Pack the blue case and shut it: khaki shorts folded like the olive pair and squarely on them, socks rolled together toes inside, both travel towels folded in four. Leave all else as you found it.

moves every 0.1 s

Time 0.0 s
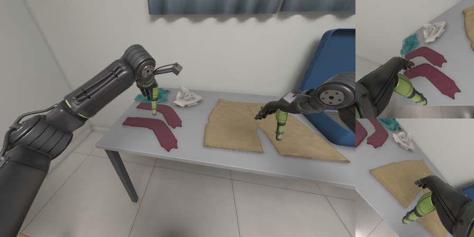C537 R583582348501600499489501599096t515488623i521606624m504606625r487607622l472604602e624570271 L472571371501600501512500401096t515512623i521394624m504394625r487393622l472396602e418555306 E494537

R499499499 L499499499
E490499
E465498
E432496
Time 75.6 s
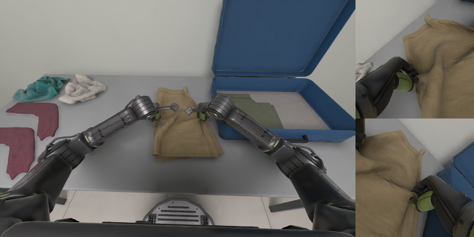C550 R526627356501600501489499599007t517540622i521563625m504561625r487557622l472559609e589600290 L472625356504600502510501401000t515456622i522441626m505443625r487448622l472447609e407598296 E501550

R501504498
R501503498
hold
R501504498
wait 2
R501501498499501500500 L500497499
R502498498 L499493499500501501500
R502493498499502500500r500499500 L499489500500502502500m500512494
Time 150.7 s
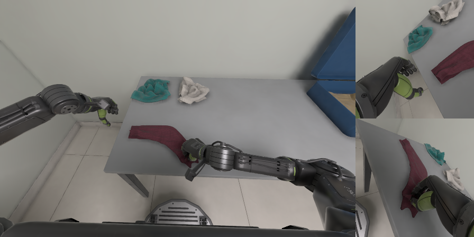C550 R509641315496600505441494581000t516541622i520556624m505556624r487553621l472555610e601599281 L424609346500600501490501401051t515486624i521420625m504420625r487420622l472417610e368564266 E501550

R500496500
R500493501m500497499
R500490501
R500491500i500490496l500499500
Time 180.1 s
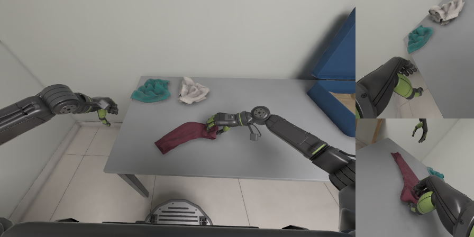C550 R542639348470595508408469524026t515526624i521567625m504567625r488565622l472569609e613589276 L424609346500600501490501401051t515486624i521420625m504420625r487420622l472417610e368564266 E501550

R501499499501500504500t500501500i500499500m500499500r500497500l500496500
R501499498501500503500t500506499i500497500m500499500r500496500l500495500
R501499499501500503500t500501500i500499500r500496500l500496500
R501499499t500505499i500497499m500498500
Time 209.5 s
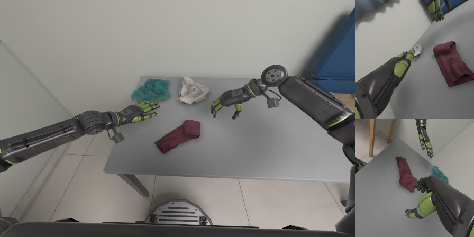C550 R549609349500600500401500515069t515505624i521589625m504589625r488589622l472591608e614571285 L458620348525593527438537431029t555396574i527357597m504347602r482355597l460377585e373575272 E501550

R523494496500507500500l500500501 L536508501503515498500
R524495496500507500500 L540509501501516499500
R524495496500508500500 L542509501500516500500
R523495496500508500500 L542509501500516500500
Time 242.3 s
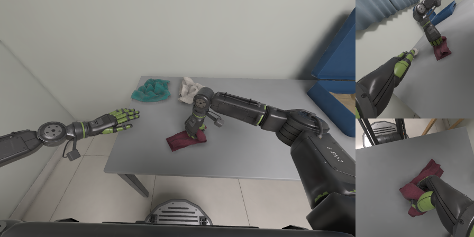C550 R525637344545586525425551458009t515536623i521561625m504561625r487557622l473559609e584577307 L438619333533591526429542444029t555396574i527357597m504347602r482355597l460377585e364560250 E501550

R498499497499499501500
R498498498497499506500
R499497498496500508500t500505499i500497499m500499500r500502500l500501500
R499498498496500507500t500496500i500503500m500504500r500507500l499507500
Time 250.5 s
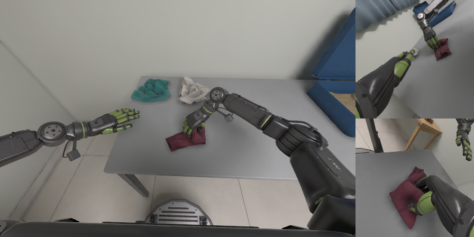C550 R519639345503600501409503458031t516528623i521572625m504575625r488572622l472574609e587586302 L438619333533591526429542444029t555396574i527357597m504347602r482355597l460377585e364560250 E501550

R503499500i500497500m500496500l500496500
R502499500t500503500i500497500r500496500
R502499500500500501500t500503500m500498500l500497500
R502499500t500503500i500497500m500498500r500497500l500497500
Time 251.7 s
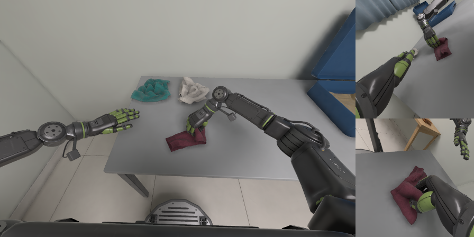C550 R521639346501600500409501458014t516535623i521564625m504565625r488562622l473564609e587586302 L438619333533591526429542444029t555396574i527357597m504347602r482355597l460377585e364560250 E501550

R502499500i500495499m500498499r500498500l500498500
R502499500t500506498m500497499r500497500l500498500
hold
Rt500505499m500498500
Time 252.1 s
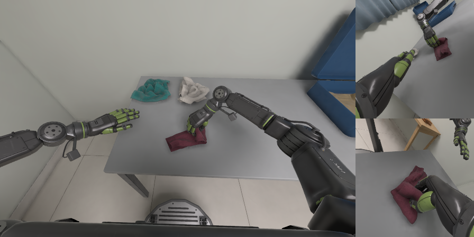C550 R522639347501600500409501458013t516535623i521563625m504563625r488560622l472561609e588586302 L438619333533591526429542444029t555396574i527357597m504347602r482355597l460377585e364560250 E501550

Rt500504499
hold
Rt500503500i499497500l500499500
R501499499500500501500t500502500i500498500m500499500
Rt500501500i500498500r500499500
Rr500498500l500499500
Rt500502499i500497499
Rt500507498i500495498m500497499
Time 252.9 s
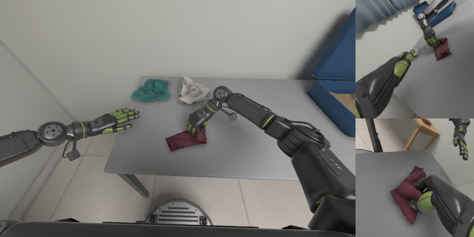C550 R522639347500600500409500458014t516534624i521563625m504563625r488559622l472560609e588586302 L438619333533591526429542444029t555396574i527357597m504347602r482355597l460377585e364560250 E501550

Rt500509497i500494498
R501498499t500510497
R502497500i499495499
hold
R503498500
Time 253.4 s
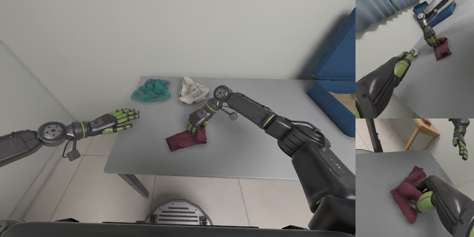C550 R522639347500600500409500458011t516535623i521562625m504562625r488558622l472559609e588586302 L438619333533591526429542444029t555396574i527357597m504347602r482355597l460377585e364560250 E501550

R505497501501501499500
R507497502501502499500
R507497502501502499500
R508498502500502499500
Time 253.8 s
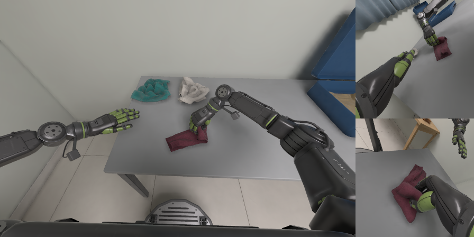C550 R525638348501600501408502460011t515535623i521562625m504562625r488558622l472559609e589585301 L438619333533591526429542444029t555396574i527357597m504347602r482355597l460377585e364560250 E501550

R508498503501502499500
R508498503501503499500
R507499502501503498500
R507500502501502497500
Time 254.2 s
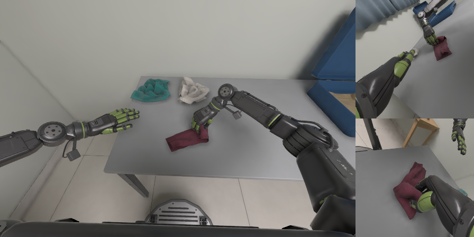C550 R528638349504600502407505464011t515535623i521562625m504562625r488558622l472559609e591584301 L438619333533591526429542444029t555396574i527357597m504347602r482355597l460377585e364560250 E501550

R507500502501502496500
R507500502501503497500
R506501502501502498500
R505501501501501498500
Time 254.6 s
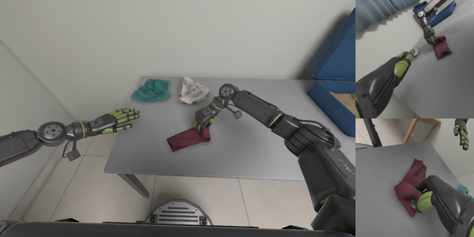C550 R531638351509600503406509467011t515535623i521562625m504562625r488558622l472559609e591583301 L438619333533591526429542444029t555396574i527357597m504347602r482355597l460377585e364560250 E501550

Re501496501
hold
hold
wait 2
R501500499
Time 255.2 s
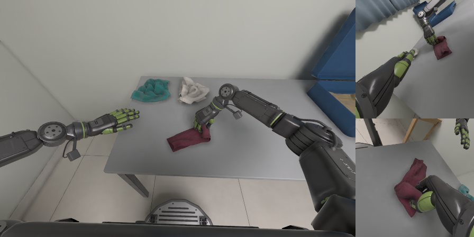C550 R531638351509599503406510467011t515535623i521562625m504562625r488558622l472559609e592582301 L438619333533591526429542444029t555396574i527357597m504347602r482355597l460377585e364560250 E501550

hold
R501501499
Rt501507498
Rt500503499i500497499m500499500r500501500l500502500
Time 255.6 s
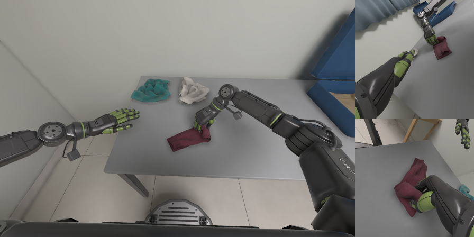C550 R531639351509599503406510467011t515535623i521562625m504562625r488558622l472559609e592583301 L438619333533591526429542444029t555396574i527357597m504347602r482355597l460377585e364560250 E501550

Rt500497501i500501500m500501501r500505500l500506500
R501500500t500495501i500502500m500502500r500506500l500507500
R502500500t500493501i500504500m500504500r500506500l501506500
R503499500t500494500i500504500m500504500
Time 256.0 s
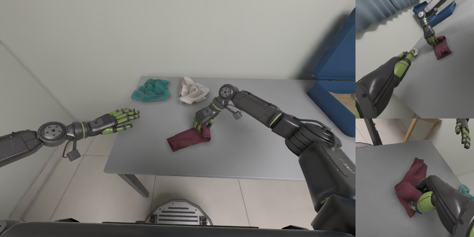C550 R531639351509599503406510467020t515529625i521564625m504564625r488564622l472567609e592583301 L438619333533591526429542444029t555396574i527357597m504347602r482355597l460377585e364560250 E501550

Rt500494500i500504500m500504500r500504500l500504500
R503499500t500498500m500502500
Rt500498500i500502500m500502500r500503500l500504500
R502498499500501501500
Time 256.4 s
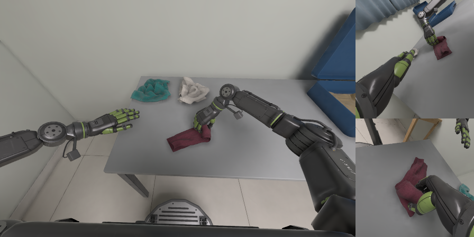C550 R532639351509600503406510467029t515525625i521569625m504569625r488569622l472571609e592583301 L438619333533591526429542444029t555396574i527357597m504347602r482355597l460377585e364560250 E501550

R502497499t500498500i500503500m500503500r500503500l500503500
R502495499500500502500t500498500
R501493500499500502500t500497500i500503500m500503500r500503500l500503500
R501492499499500502500
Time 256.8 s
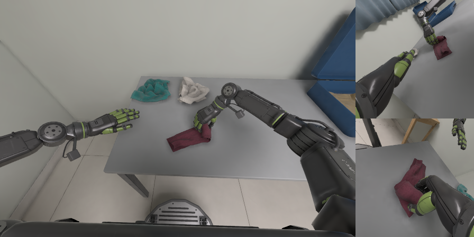C550 R532637351507600502406507468035t515522624i521572625m504572625r488572622l472575609e593582300 L438619333533591526429542444029t555396574i527357597m504347602r482355597l460377585e364560250 E501550

R501491499499500502500t500497500i500503500m500503500r500503500l500503500
R501490500500500502500i500502500
R502490500500500502500t500497500i500502500m500503500r500503500l500502500
R502490499499500502500
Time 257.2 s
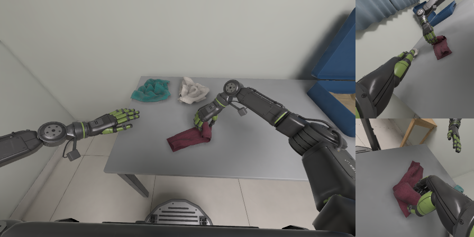C550 R532633351504600502405504468041t515519624i521575625m504575625r488575622l472577609e593582300 L438619333533591526429542444029t555396574i527357597m504347602r482355597l460377585e364560250 E501550

R502490499499500503500t500498500i500502500m500502500r500502499l500502500
R502489500
R502488500499500502500t500497500i500502500m500502500r500502500l500503500
R502487500499501502500i500502500
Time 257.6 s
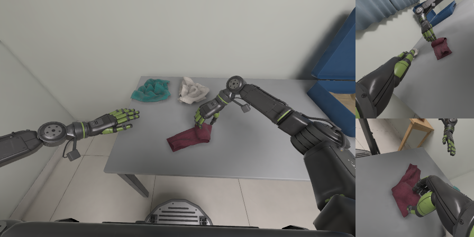C550 R533629351500600500405500468045t515517624i521577625m504577625r488578622l472580610e594580300 L438619333533591526429542444029t555396574i527357597m504347602r482355597l460377585e364560250 E501550

R507486501t500497500i500503500m500503500r500503500l500503500
R514484503500501501500
R520483506500502500500t500497500i500503500m500503500r500503500l500503500
R524485507
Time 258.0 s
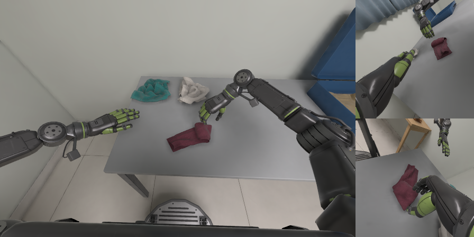C550 R539622354500600500404500470052t514514624i521580625m504581625r487581622l472583610e596578300 L438619333533591526429542444029t555396574i527357597m504347602r482355597l460377585e364560250 E501550

R525487507500502500500t501497500i500503500m500503500r500503500l500503500
R526491507500502500500e508491497
R528492507501503500500t500497500i500503500m500503500r500503500l500502500
R528494505500504500500
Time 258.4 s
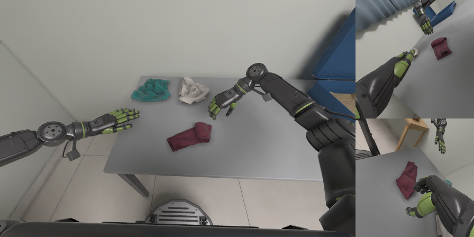C550 R549619357500600500404500473057t515511624i521583625m504583625r487583622l472586610e600574298 L438618333533591526429542443029t555396574i527357597m504347602r482355597l460377585e364560250 E501550

R528495505500504500500t500497500i500503500m500503500r500503500l501502500
R528496505500503500500m500502500
R529496505500503500500t500497500i500502500m500502500r500502500l500502500
R529496504500503500500t500498500
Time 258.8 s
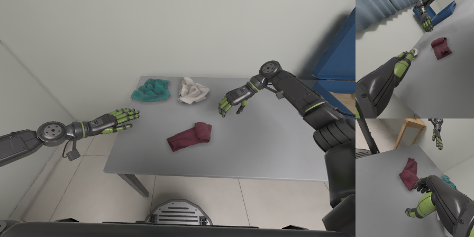C550 R563617359500600500402500479063t515508625i521586625m504586625r487586622l472589609e603572297 L438618333533591526429542444029t555396574i527357597m504347602r482355597l460377585e364560250 E501550

R528497504500503500500t500498500i500502500m500502500r500502500l500502499
R528498504 L500499499
R529498504500502500500t500498500i500502500m500502500r500502500l500503499
R528498504501503499500
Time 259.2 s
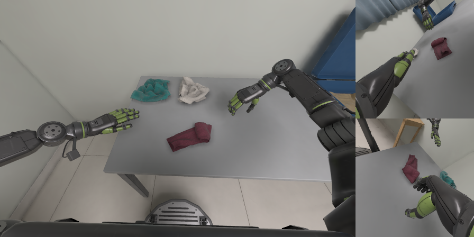C550 R573616361499600500402499482067t515506625i521588625m504588625r487588622l473588610e604571296 L438618333533591526429542444029t555396574i527357597m504347602r482355597l460377585e364560250 E501550

R525499503501503499500t500498500i500502500r500502500
R520499502i500501500m500501500e500494502
R512499501e499494503
R505499500500500500500
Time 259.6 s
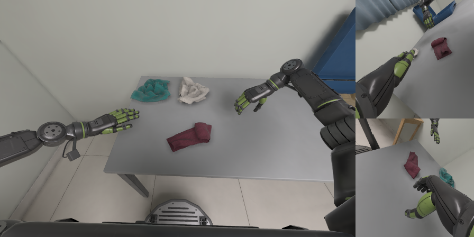C550 R582617363500600500401500485070t515504625i521589625m504589625r487590622l472591609e604569296 L438619333533591526429542444029t555396574i527357597m504347602r482355597l460377585e364560250 E501550

hold
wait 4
R499498499
hold
R500499499
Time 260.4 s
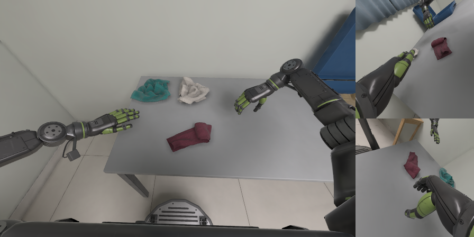C550 R582616363500600500401500485070t515504625i521589625m504589625r487590622l472591609e604569296 L438619333533591526429542444029t555396574i527357597m504347602r482355597l460377585e364560250 E501550

hold
hold
L508501498
L517503498500501500500
L527505497500502500500
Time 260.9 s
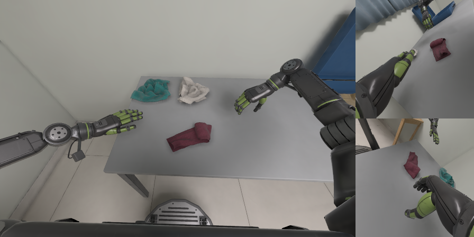C550 R582616363500600500401500485070t515504625i521589625m504589625r487590622l472591609e604569296 L441620333533591526429542444029t555396574i527357597m504347602r482355597l460377585e364562252 E501550

L534506496500502500500
L537506497501503500500
L537507497501503500500
L538507496500503500500
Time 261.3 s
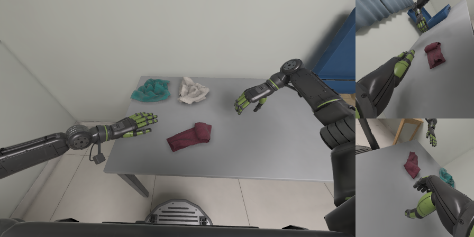C550 R582616363500600500401500485070t515504625i521589625m504589625r487590622l472591609e604569296 L456623332534591525426542447029t555396574i527357597m504347602r482355597l460377585e367570260 E501550

L537507497500502500500
L537507498501502500500
L537507498501503500500
L536507498500503500500
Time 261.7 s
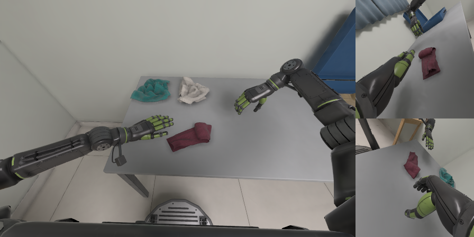C550 R582616362500600500401500485070t515504625i521589625m504589625r487590622l472591609e604569296 L474627331535591523424542451029t555396574i527357597m504347602r482355597l460377585e374583268 E501550

L536507498500503500500e522526519
L537507498501503500500
L537507499501503500500
L536507500500503500500
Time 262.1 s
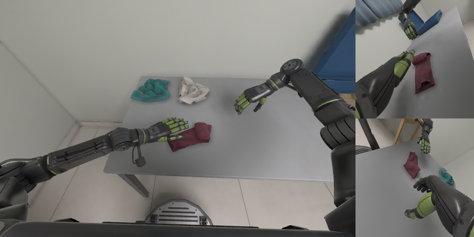C550 R582616362500600500401500485070t515504625i521589625m504589625r487590622l472591609e604569296 L490630331536591522422542454029t555396574i527357597m504347602r482355597l460377585e384595275 E501550

L536507503
L535506507500502500500
L535505510501503500500
L535505512501503499500
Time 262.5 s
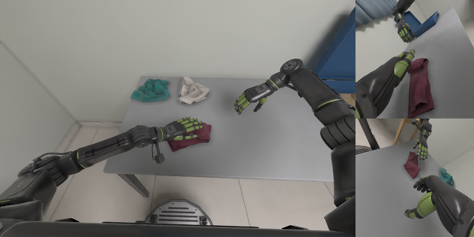C550 R582616362500600500401500485070t515504625i521589625m504589625r487590622l472591609e604569296 L506633335537591520420542457029t555396574i527357597m504347602r482355597l460377585e398603283 E501550

L533506513500502499500
L532505515500502500500
L533506515501503500500
L532507515501503500500
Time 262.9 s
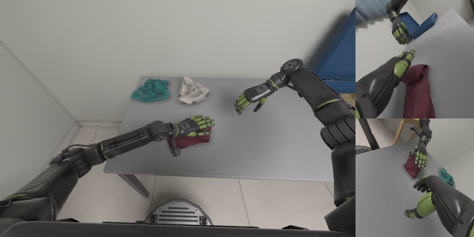C550 R582617362500600500401500485070t515504625i521589625m504589625r487590622l472591609e604569296 L519636341538591519419542460029t555396574i527357597m504347602r482355597l460377585e411605292 E501550

L531508515500502499500
L532510513500502499500
L531512511501502500500
L528516509
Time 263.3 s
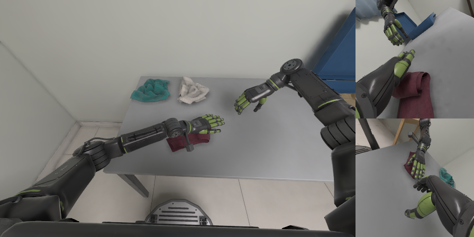C550 R582617362500600500401500485070t515504625i521589625m504589625r487590622l472591609e604569296 L535642347538591518417542463029t555396574i527357597m504347602r482355597l460377585e425605298 E501550

L523520508
L511520504500501499500
L501517500
L497509499
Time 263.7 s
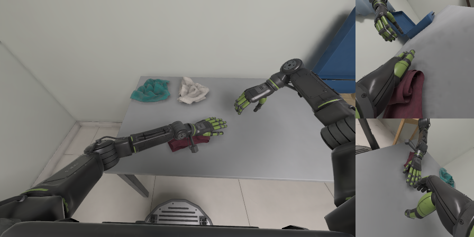C550 R581617362500600500401500485070t515504625i521589625m504589625r487590622l472591609e603569296 L539651349539591517417542463029t555396574i527357597m504347602r482355597l460377585e433605300 E501550

L498502498
hold
hold
L499499499
hold
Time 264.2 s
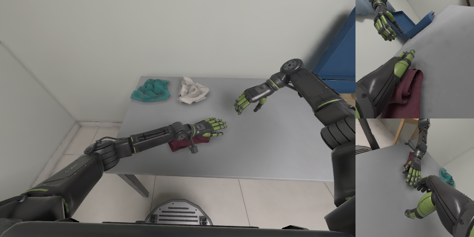C550 R582617362500600500401500485070t515504625i521589625m504589625r487590622l472591609e604569296 L539651349539591517417543463029t555396574i527357597m504347602r482355597l460377585e433605299 E501550

L498499499
hold
L498499498
hold
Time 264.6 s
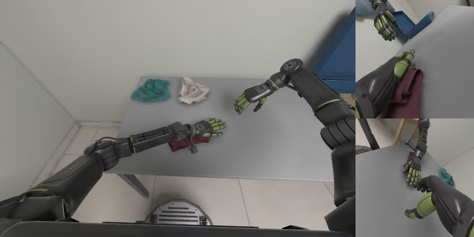C550 R582617362500600500401500485070t515504625i521589625m504589625r487590622l472591609e604569296 L538651349539591517417543463029t555396574i527357597m504347602r482355597l460377585e432605299 E501550

L499498499
hold
L499499499
L498501499
L496502498
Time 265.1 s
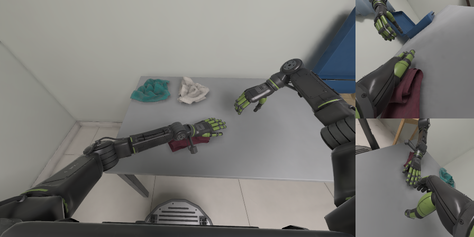C550 R582617362500600500401500485070t515504625i521589625m504589625r487590622l472591609e604569296 L538651349539590517417543463029t555396574i527357597m504347602r482355597l460377585e432605299 E501550

L495502498
L495502497
L494501497
L494500497
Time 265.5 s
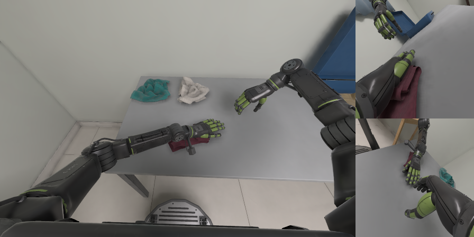C550 R582617362500600500401500485070t515504625i521589625m504589625r487590622l472591609e604569296 L536652348539591517417542464029t555396574i527357597m504347602r482355597l460377585e430606298 E501550

L494499497
L494499497
L494499497
L494500497
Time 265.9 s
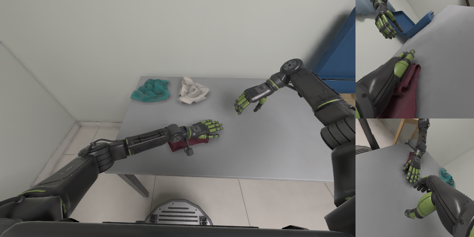C550 R582617362500600500401500485070t515504625i521589625m504589625r487590622l472591609e604569296 L534653347539591517417543463029t555396574i527357597m504347602r482355597l460377585e428606298 E501550

L494499497
L494499497
L494499497
L493499497
